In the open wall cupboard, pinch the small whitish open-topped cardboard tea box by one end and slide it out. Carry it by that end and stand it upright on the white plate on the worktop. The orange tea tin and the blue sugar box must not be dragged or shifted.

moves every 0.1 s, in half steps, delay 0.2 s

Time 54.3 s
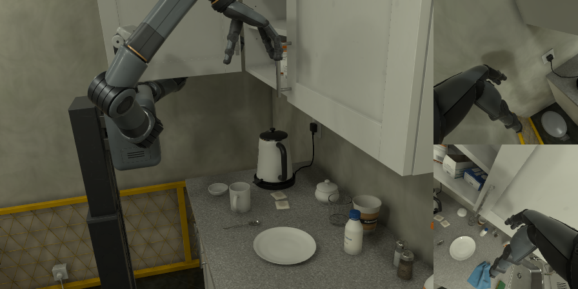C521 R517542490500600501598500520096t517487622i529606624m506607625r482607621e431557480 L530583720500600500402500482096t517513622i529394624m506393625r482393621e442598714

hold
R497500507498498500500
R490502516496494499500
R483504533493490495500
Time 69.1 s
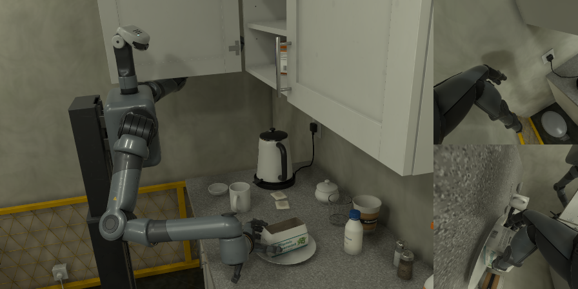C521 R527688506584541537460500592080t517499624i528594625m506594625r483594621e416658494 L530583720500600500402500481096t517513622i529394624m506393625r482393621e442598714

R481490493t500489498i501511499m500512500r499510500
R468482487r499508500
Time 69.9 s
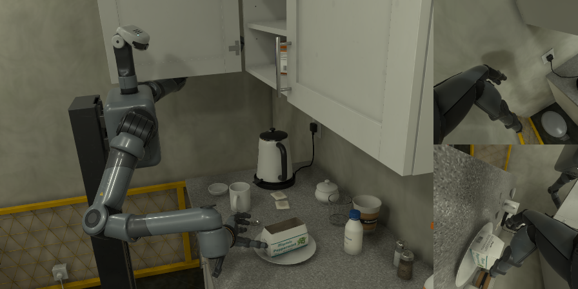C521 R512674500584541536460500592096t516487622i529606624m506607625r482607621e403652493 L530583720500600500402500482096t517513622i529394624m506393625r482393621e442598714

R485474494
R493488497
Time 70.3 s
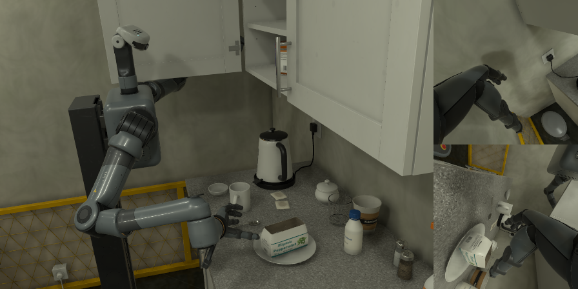C521 R508668498584541536460500592096t516487622i529606624m506607625r482607621e400650493 L530583720500600500402500481096t517513622i529394624m506393625r482393621e442598714

hold
hold
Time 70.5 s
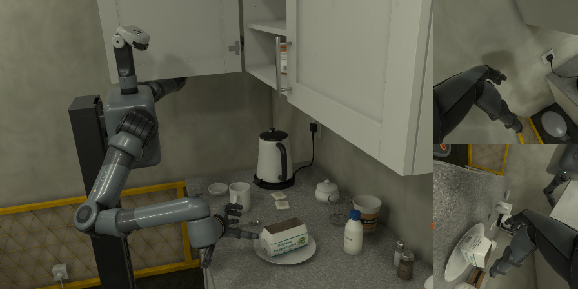C521 R508668498584541536460500592096t516487622i529606624m506607625r482607621e400650493 L530583720500600500402500481096t517513622i529394624m506393625r482393621e442598714

hold
hold
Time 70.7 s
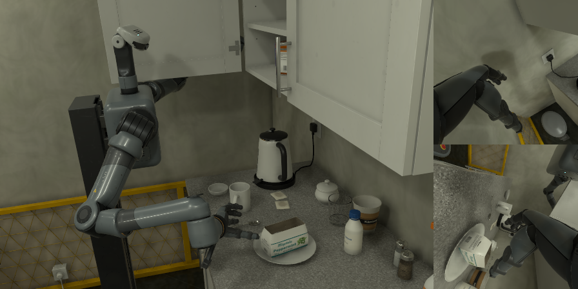C521 R508668498584541536460500592096t516487622i529606624m506607625r482607621e400650493 L530583720500600500402500481096t517513622i529394624m506393625r482393621e442598714

hold
hold
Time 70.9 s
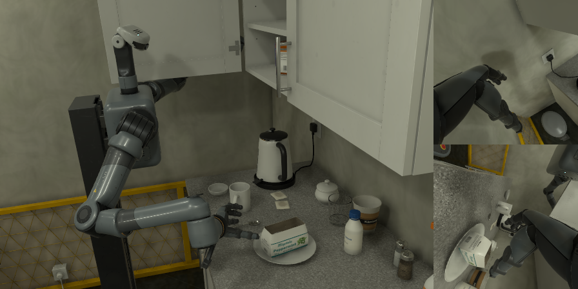C521 R508668498584541536460500592096t516487622i529606624m506607625r482607621e400650493 L530583720500600500402500481096t517513622i529394624m506393625r482393621e442598714

hold
hold
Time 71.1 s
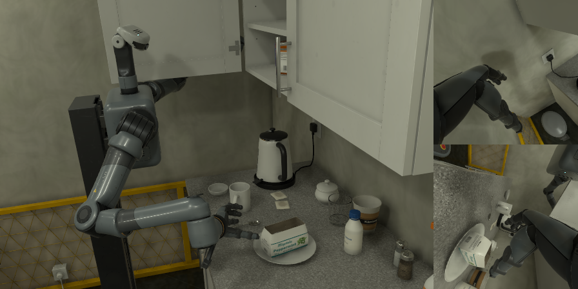C521 R508668498584541536460500592096t516487622i529606624m506607625r482607621e400650493 L530583720500600500402500481096t517513622i529394624m506393625r482393621e442598714

done
